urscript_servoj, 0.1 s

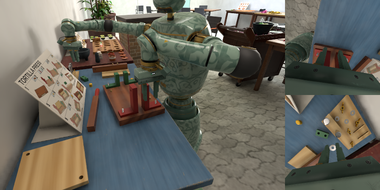R joints 116 47 -95 68 -123 116 -65, 622 -374 137, 1 0 -100, 74 -67 0, 21. L joints 118 68 -91 122 141 -120 0, 443 304 143, 0 0 -100, 99 -11 0, 36. Torso joints 200. Base. Camera 731 788 483, -40 -76 -51, -88 48 -3
servoj([2.0174, 0.8242, -1.6654, 1.1934, -2.1437, 2.0243, -1.1414]) # right
rq_move(206) # right
servoj([2.0610, 1.1815, -1.5810, 2.1222, 2.4688, -2.0977, -0.0085]) # left
rq_move(172) # left
set_torso([0.200])
set_base([0.000, 0.000, 0.0000])

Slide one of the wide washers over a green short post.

servoj([2.0597, 0.8758, -1.6366, 1.4499, -2.1412, 2.0874, -0.9778]) # right
rq_move(213) # right
set_base([0.000, 0.000, -0.0001])
